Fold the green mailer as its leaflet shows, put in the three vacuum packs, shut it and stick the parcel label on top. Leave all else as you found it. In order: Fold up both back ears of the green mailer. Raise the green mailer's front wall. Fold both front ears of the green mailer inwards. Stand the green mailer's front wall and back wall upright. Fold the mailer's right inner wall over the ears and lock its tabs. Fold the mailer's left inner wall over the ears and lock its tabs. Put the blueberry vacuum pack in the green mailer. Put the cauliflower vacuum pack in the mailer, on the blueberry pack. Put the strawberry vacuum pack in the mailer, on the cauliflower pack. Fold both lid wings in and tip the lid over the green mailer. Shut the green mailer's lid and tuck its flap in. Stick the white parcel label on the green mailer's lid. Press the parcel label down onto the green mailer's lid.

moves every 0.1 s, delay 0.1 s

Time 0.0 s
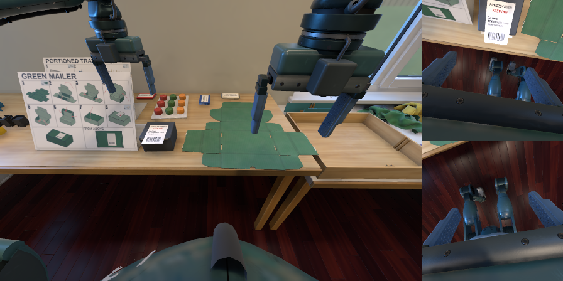C542 R535541301500600500600500493110e605498275 L443544352500600501600500493110e403502290

hold
R500498500 L500498500
R500493500e500493500 L500493500e500493500
R500486500e500485500 L500486500e500485500
R500479500e500479500 L500479500e500479500
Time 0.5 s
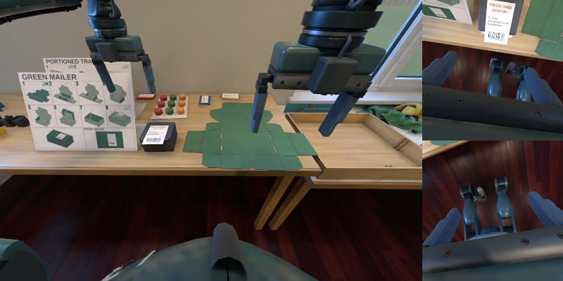C542 R535541301500600500600500493110e605499275 L443544352500600501600500493110e403503290

R500475500e500477500 L500475500e501477500
R500473500e499476500 L500473500e501476500
R500474500e500477500 L500474500e501477500
R500477500e500478500 L500477500e500478500
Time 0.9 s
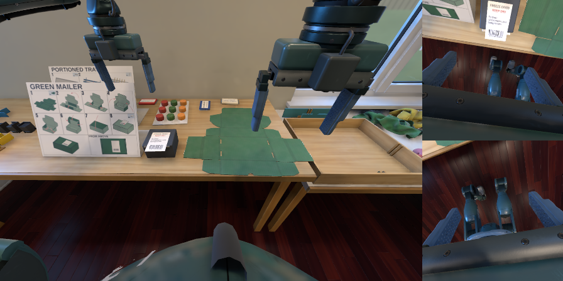C542 R535539301500600500600500493110e605499275 L443543352500600501600500493110e403503290

R500479500e500478500 L500479500e500478500
R500479500e500478500 L500480500e500478500
R500478500e500478500 L500478500e500478500
R500478500e500478500 L500477500e500478500
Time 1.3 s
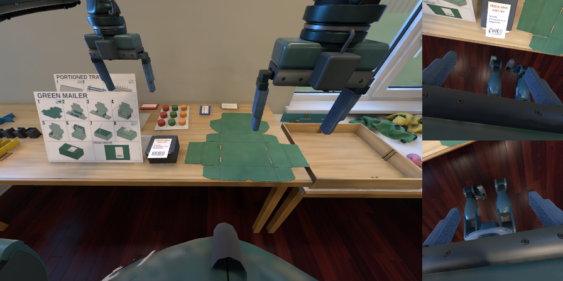C542 R535539301500600500600500493110e605499275 L443543353500600501600500493110e403503290

R500479500e500478500 L500478500e500478500
R500478500e500478500 L500479500e500478500
R500479500e500478500 L500480500e500479500
R500483500e501480500 L500483500e499480500
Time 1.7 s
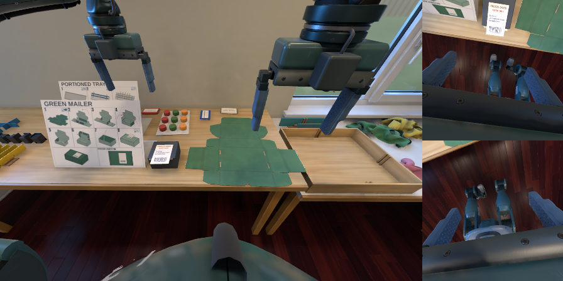C542 R535539301500600500600500493110e605499275 L443542353500600501600500493110e403503290

R500490500e501485501 L500489500e498485500
hold
hold
hold
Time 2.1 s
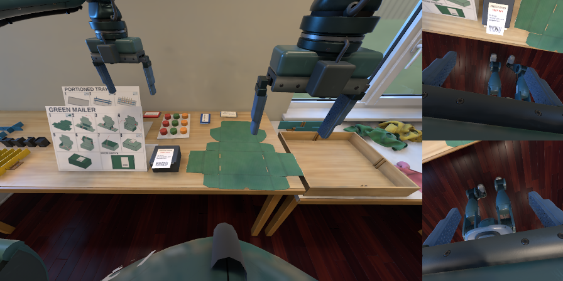C541 R535542301500600500600500493110e605498276 L443545353500600501600500493110e403502291

L500499500
hold
B501499500
B507495501
B517488501
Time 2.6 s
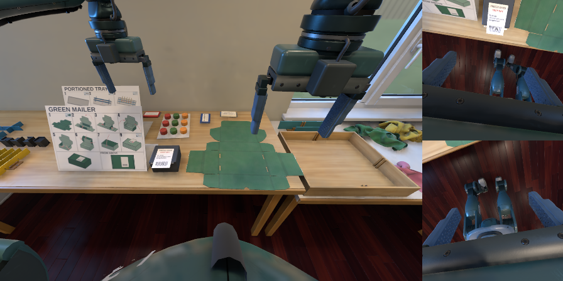C541 R535541301500600500600500493110e605498275 L443544353500600501600500493110e403502291

B527480502
B535473503
B541469503
B544467503
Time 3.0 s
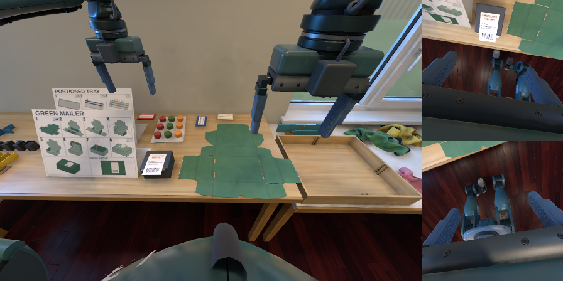C542 R535541301501600500600499493110e603498273 L443544353500600501600500493110e401502289

B546466503
B545466504
B541469504
B535473503
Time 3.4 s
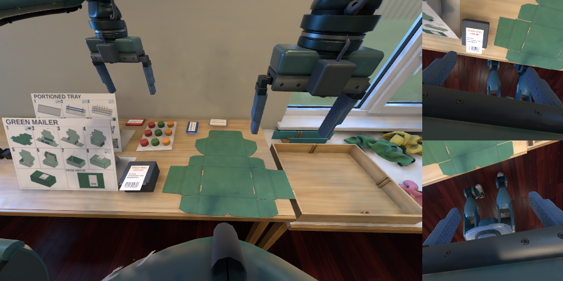C542 R535541301500600500600500493110e603498273 L443544352500600501600500493110e401502288

B528479502
B519486501
R499499499 B509494501
hold
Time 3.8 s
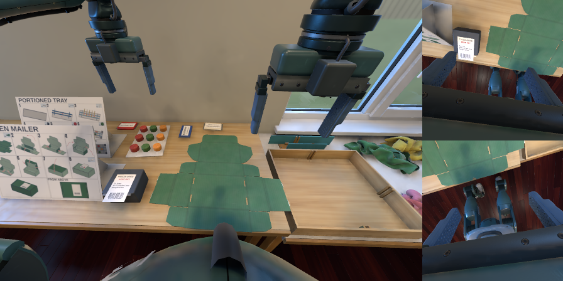C542 R535541301500600500600500493110e604498275 L443544352500600500600500493110e402502290

hold
hold
hold
hold
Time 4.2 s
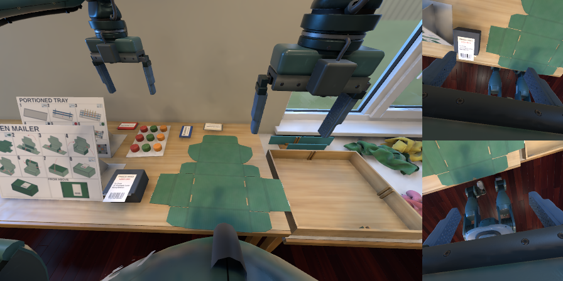C541 R535541301500600500600500493110e605498276 L443544353500600501600500493110e403502291

hold
R485500500493513513460 L513505506500487486460
R470499502485526527460 L527508513500473472460
R461493507480533533460 L534506518498466465460
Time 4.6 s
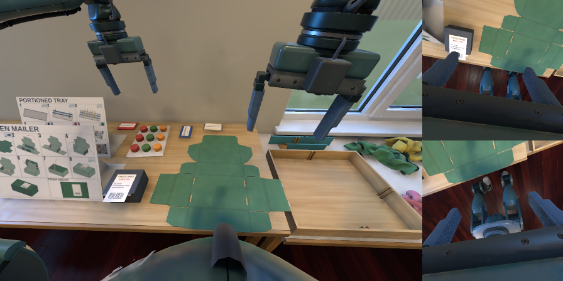C541 R532541301488599495598510481105e606499276 L447545354512599502599487505099e402503291

R460485511479534533460e513518500 L536498519496466465460
R462476516478534533460 L536490521492466464462
R466470522476534532466 L534484523489465463500e490515499
R471465530473534532500 L530479527486465462500e491514498
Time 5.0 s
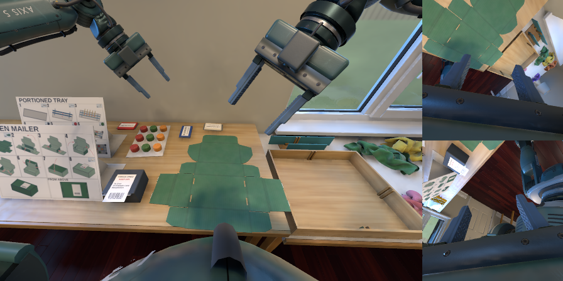C541 R516534306440578484565536433069e611507277 L461544363556582512568446550063e396511291

R477462536471534532500 L524475529484466461500e491515499
R485460542469533531500 L518472531481467461500e493515500
R492460547468532531500 L512471533479467460500
R499463553467531531500 L506472535476469460500
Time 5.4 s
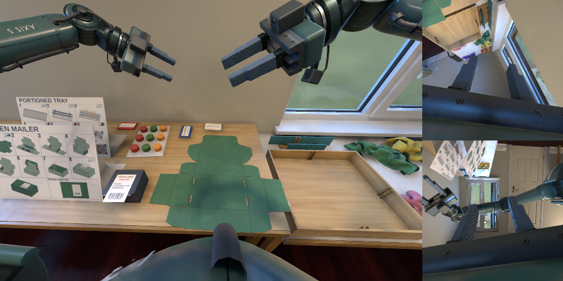C542 R507518321408540495512515402048e614514277 L470534375582548531503443582048e393517291

R507466557466529532500 L500475536474471459500
R514472560464528532500 L495478537472472458500
R520479562463527532500e501511503 L491483537471473458500
R525488563463525531500 L487490536470475459500
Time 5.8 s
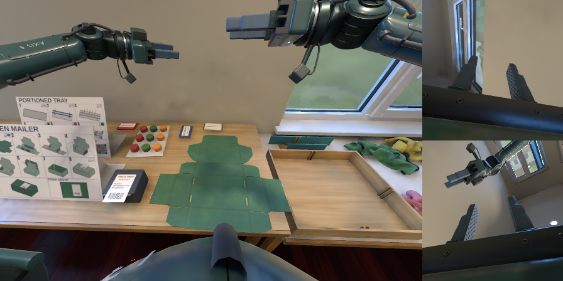C542 R510505344403502525476462411048e615520279 L470524389582514555446492584048e392523292

R528497562462524531500 L485498535469476458500
R530508561461523532500 L484507534468477458500
R531519558461522532500 L485515532468478458500
R530530554461521531500 L487524528467479459500
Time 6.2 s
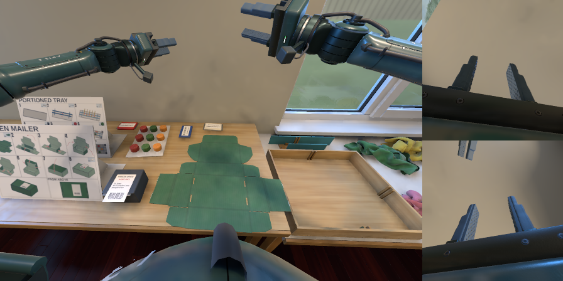C542 R521505370421486560482412455048e614524281 L463524404563499578439561550048e393527294

R528539549460521531500 L489533524466480460500
R524551542460521530500 L493542518465480461500e511513511
R520560535460521529500 L498550513465479462500e512517511
R514568526459521527500 L505558505464479464500e515517513
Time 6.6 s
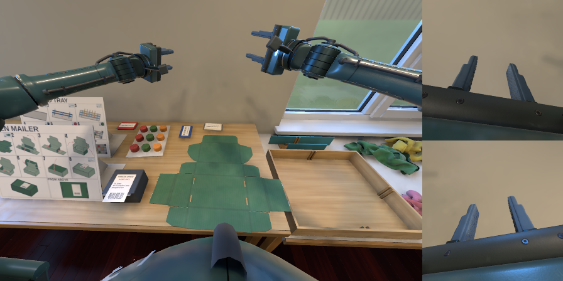C542 R532522389446500584519402512048e611529286 L459539413539511591481598497048e397531298

R508573517459521525500 L510561498464478465500e516516512
R502579506459521523500 L516566488463478468500e518515512
R501581496460522522500 L517569480462477470500e517514511
R512583487460525520500 L506570472461474473500e511515506
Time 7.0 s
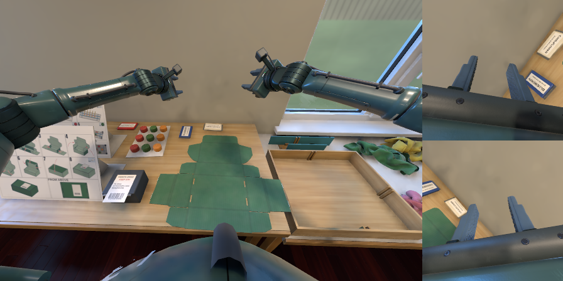C542 R535554395467537587559436550048e605534291 L464566411523543587536580452048e404539303

R525582479459528517500 L492569466461471476500e505516502
R530578469459530514500 L486566458461469480500e502512501
R527574459459530512500 L488562450461468483500
R522570450459530510500e498518500 L492556442460468486500
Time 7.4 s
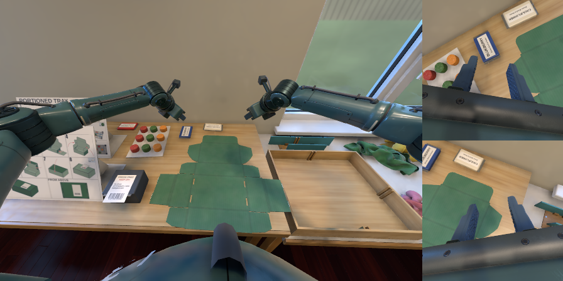C541 R544586385485576563589483543048e602539294 L462593395511579561579530447048e407544305

R519560444460529508500e498513500 L494548437460468489500
R514553437460528506500e498513500 L496541431460469493500
R511547438462526503500e497515500 L498535433462473496500
R506542459475516501500 L500534457476483498500
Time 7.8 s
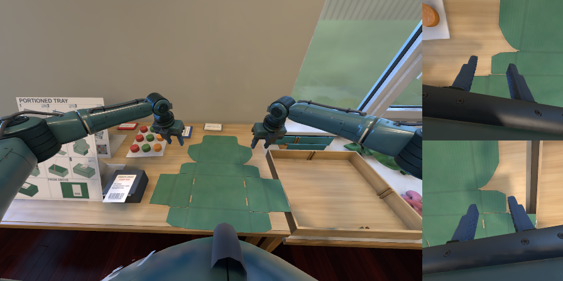C542 R552612362492599515600508504048e601547294 L460613368508599514598495483048e407549305

R503541484490506500500 L500538484490494500500
R501536498 L499537498
R501528501 L500529501
R500516500 L499516501501500500500
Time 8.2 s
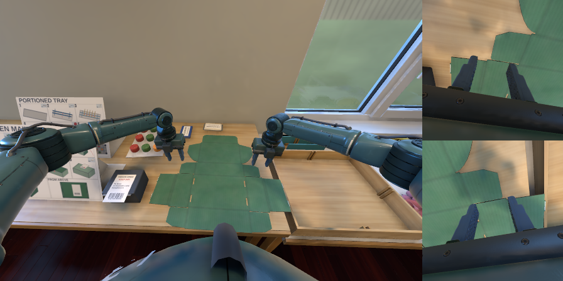C542 R553628354492600500599508493048e599555294 L460628360508600499599492494048e409556304

L500505500
L500500500
hold
R500501501 L502502501
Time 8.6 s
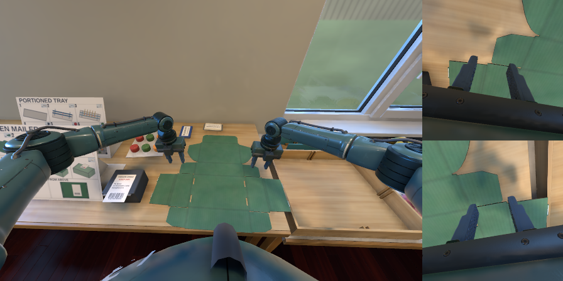C542 R553630354492600501599508493048e598557294 L460630361508600500599492494048e410558304

R499510504500499500500 L511512501
R497520507 L520522500500499500500
R498524505 L516525500
R499521502 L507521500
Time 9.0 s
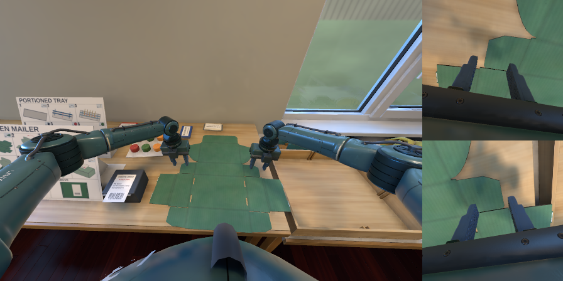C542 R552636356492600500600508494048e595559295 L465636361508600500600492494048e413561305

R500516500 L501515500
R500511500 L500511500
R501507500 L500507501
R500505500e499499501 L500505500
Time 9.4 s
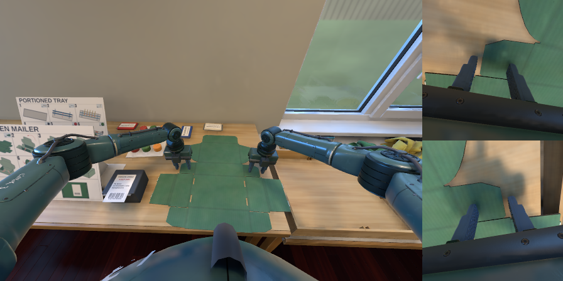C542 R552642357492600500600508494048e593563295 L466642361508600500600492494048e417565306

L500503500
hold
hold
R495503500 L505503500
R492503500 L510503499
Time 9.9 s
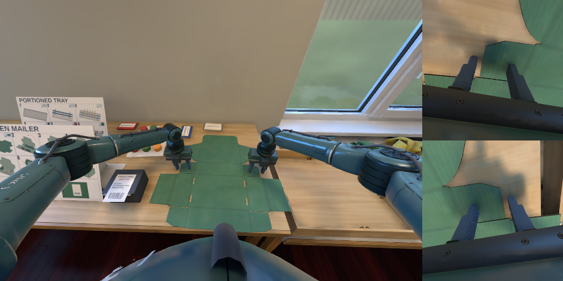C541 R552642357493600501600507494048e592562296 L466643361508600500600492494048e417565306

R491506500 L514503499
R492509500 L514502499
L511498499
R493509499 L508492500
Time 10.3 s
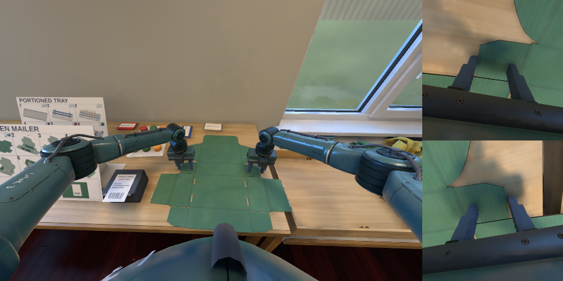C541 R551642357494600501600506494049e591562297 L469643361506600500600494494049e420565307

L509485500e499491503
L512481500
L516480500499501496500
L520479499499501495500
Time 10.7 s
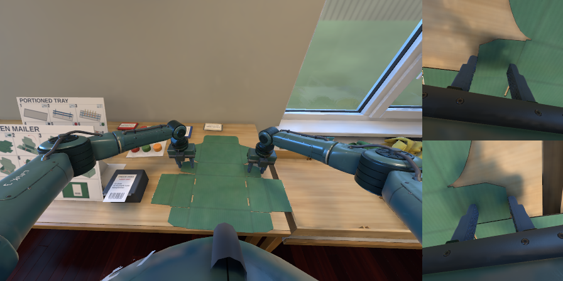C541 R552642357495600501600505493049e591563297 L470638361506600500600494495049e419563308

L527479499499501493500
L533482498499501491500
L539489497499501489500
L541499497499501489500
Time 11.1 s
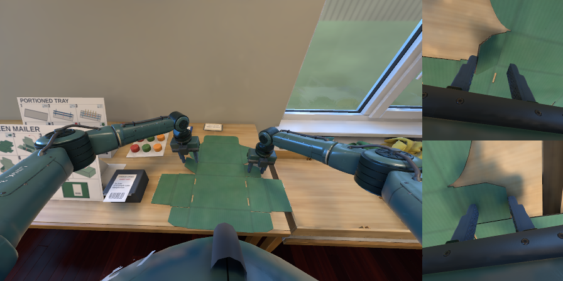C541 R552642358495600501600505493049e591563297 L477628361512599499599488495050e420560309

L540511497499501489500
L535521497499501489500e514515500
L524529498499500488500e507518497
L516530500498500487500
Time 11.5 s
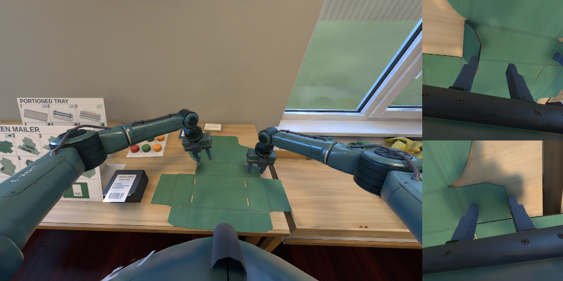C541 R551642358494600501600506494049e590563297 L493626360525597499597475494048e425562311

R493509499 L512519501499500487500
L508517501500500490500
L503517501500500494500
L501517501
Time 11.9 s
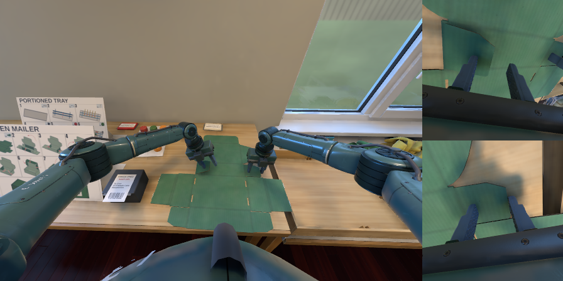C541 R551642357495600501600505494050e591562297 L499636359540592498591460495048e426569308

L500512501
hold
hold
R492506499
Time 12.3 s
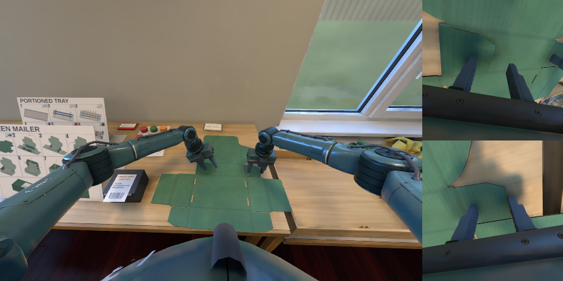C541 R551642358495600501600505494050e591563297 L499639360542591498591458494047e427571307

R492502500
R488502500
R484501500
R484497500
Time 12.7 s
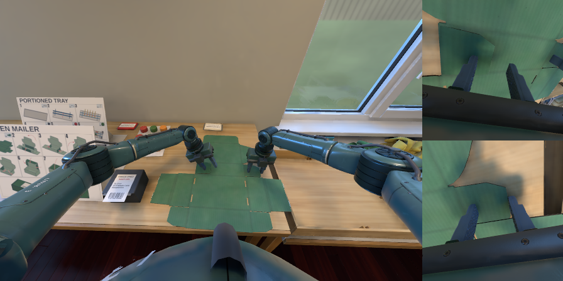C541 R551642357494600501600506494050e591562297 L498639360541591498591459494048e427571307

R486491500
R486485501
R483481501
R479480502500499505500
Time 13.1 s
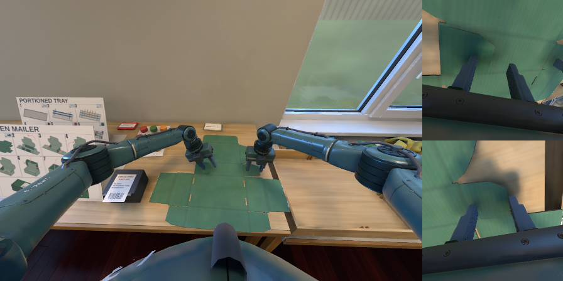C541 R549638357495600501600505493051e591561297 L498639360540592498591460494048e427571307

R475479502500499507500
R469480502500499509500
R464483502500499510500e495496503
R459492502500499511500e490499505
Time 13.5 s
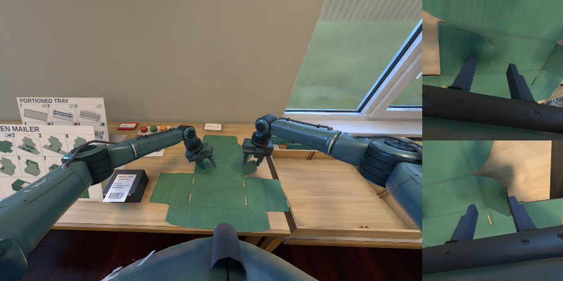C541 R543627358490599501599510494050e591557298 L498639361540592499591460494048e427571307

R458501503501499511500
R460513502501499511500
R466522502500499512500
R477529501500500512500
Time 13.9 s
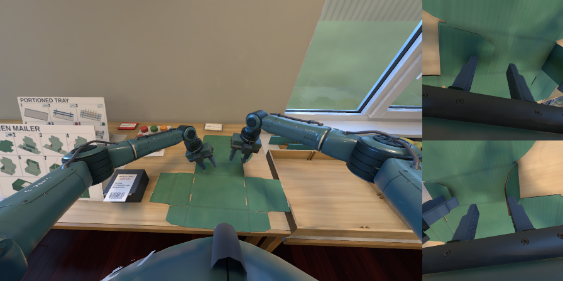C541 R526624359477597502597523495047e587557301 L498639361541591499591459494048e428571307

R483526502501500513500
R488519501501500512500 L504509497499500498500
R492517501501500511500
R496514501
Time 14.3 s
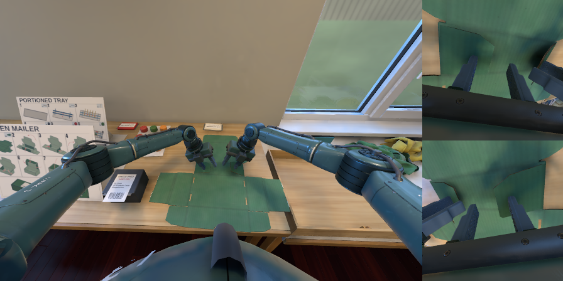C541 R520634358461592502592539495048e584565299 L498638360541591498591459495048e427571307

R499511501
R500507501
hold
L504509497
hold
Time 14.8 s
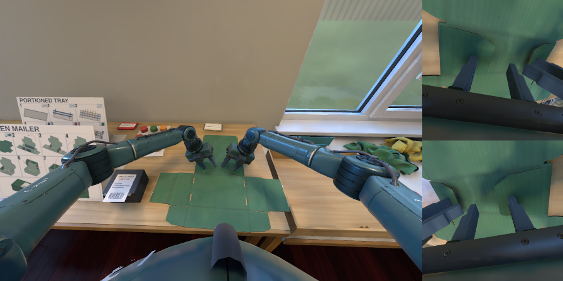C541 R519637359458591503591542495048e584569298 L498639360541591499591459495048e427571307

hold
R501505504 L504509500
R501505507 L504509504
R501505511500500501500 L505509508
R500505511 L504509509
R499505509 L503509507
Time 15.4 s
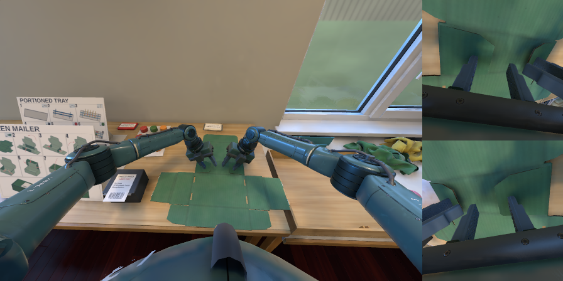C541 R520637361458591503591542495048e582569298 L499639362541591498591459495047e429571308

R500502506500500500472 L502505503
R504489504500500497500 L499487500500501503500
R509474504500499495460e510480503 L496468495501503506500
R511467502502494494464e510476505 L496462481505512509500
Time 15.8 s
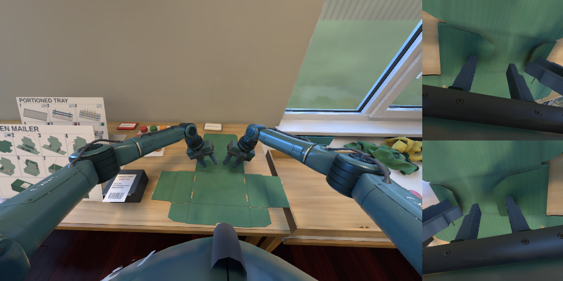C542 R521635362460592502591540494036e580567298 L498637363539592497592460495048e430570308

R509472501505487494500 L497473465508522511500
R505482501508476494500 L499487453511530512500e483482501
R502489502510467495500 L500494448512535512500
R499496502511462495500 L502498445512537512500
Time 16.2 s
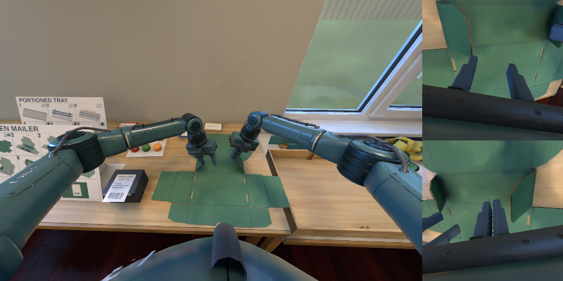C542 R524624363468595502594532514000e583559300 L498625351525597499591476467048e423561309

R498502503512461495500 L505501446512538512500
R496507504511461496500 L510506447509538510500
R494512504509461495500 L516511448505537509500e519498506
R492516504509461495500 L520515450503537507500e526502506
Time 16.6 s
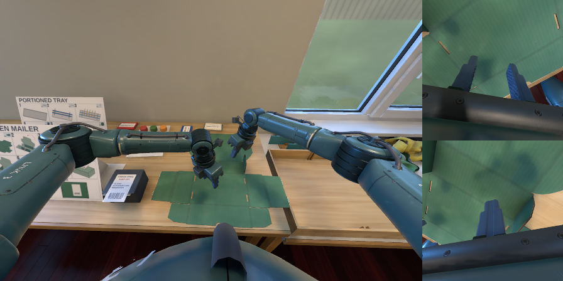C542 R524624364473596502573519566000e579559302 L500625329510599506562499422048e422558310

R491519505509461495500 L522518452503537507500e532503506
R491521506509461494500 L523519452502537506500
R491520505509464495500 L522518456502535506500
R494513503506477497500 L514511472501523504500
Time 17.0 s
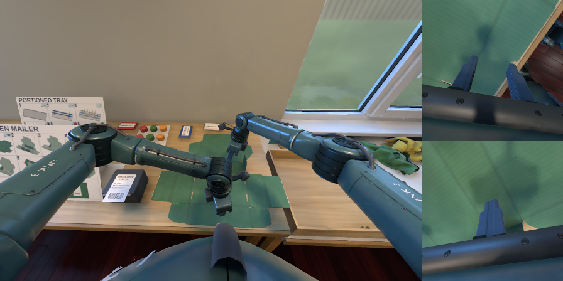C542 R520631366480598501527505596000e569562303 L509633308503600507513507401048e435559312

L506504489
hold
hold
R502511499500499500500 L503511501500498499500
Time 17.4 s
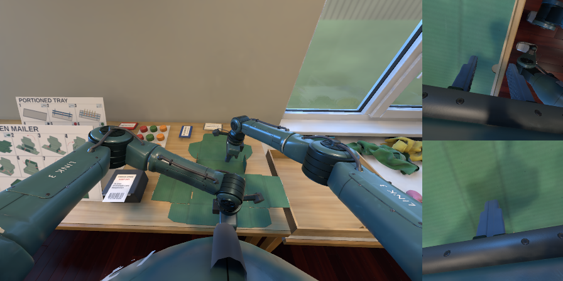C542 R518635367482598502507499600000e565563303 L513635301500600508493508401048e442561312

R503521498499498500500 L506520502
R502523497 L505520502500498500500
R501516498 L502514503
R501513496 L501509503
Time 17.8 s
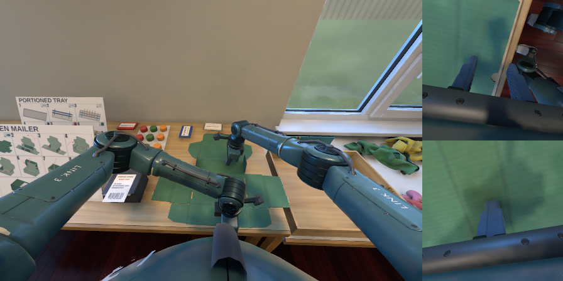C542 R519641367482598501505500600000e563566302 L514641302501600508495508400048e444564311

R502516495e501504498 L501507502
R502517495499500499500
hold
hold
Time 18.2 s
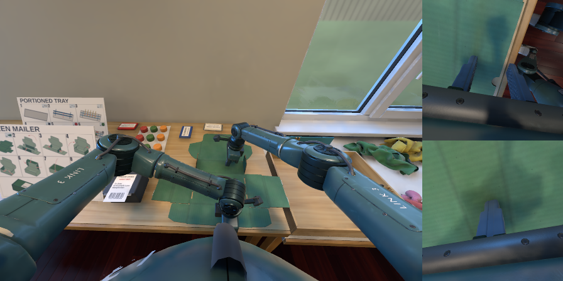C541 R519641367482598503505498600000e563566303 L515644303500600508495508400048e445566312

L500503504
L500503506
L501503511
L501502514
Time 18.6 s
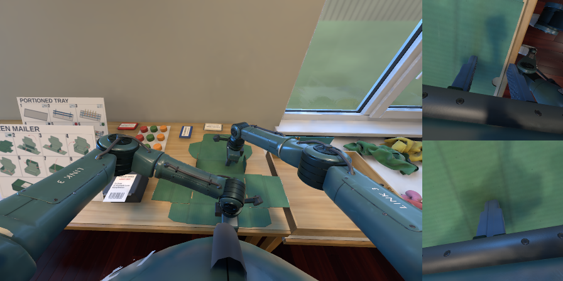C541 R519641367483598503505498600000e563566303 L515643303500600507495507400049e444566312

L501497515
L500490510
L500483511
L500480514
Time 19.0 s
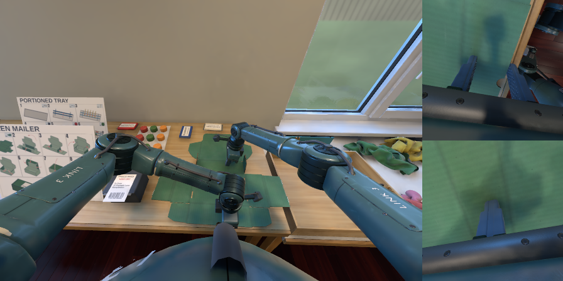C541 R519641368483598503505498600000e563566303 L515642305500600506495506400049e444565312

R502517494 L500479518503500499500
L500478524506500499500
L501477533508499499500e498479505
L502479542510498500507
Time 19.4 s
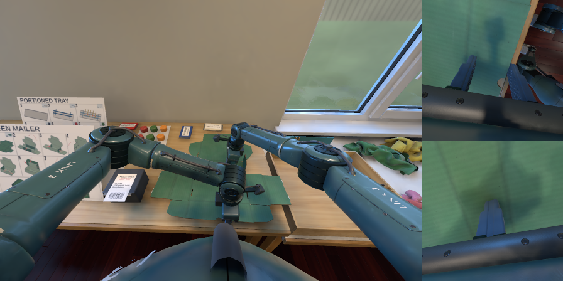C541 R519641368483598504506497600000e563566303 L515634307501600506494506400051e443560313

L502486547511499500500
L503494537509500500500
L502501536509500499500
L503508534509500499500
